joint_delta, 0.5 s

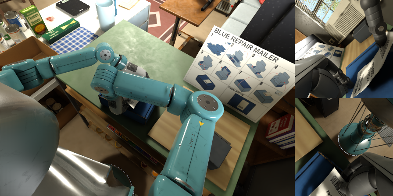R joints 82 16 -88 113 68 -99 -76, 409 -51 126, 72 -15 -68, -68 7 -73, 0, tips 16 44 123, 20 57 124, 4 50 125. L joints 63 13 -64 74 84 -49 -45, 528 -73 93, 13 -27 -95, -9 95 -29, 0, tips 14 -49 117, 24 -45 124, 3 -48 124. Torso joints 335. Base. Camera 108 -182 720, 50 9 -86, 32 -94 9

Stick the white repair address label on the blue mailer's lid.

R533505541467559482452500t501517492i500490496m501491495 L499508498511497495507500t495507503i503494502m500498501 B500500500
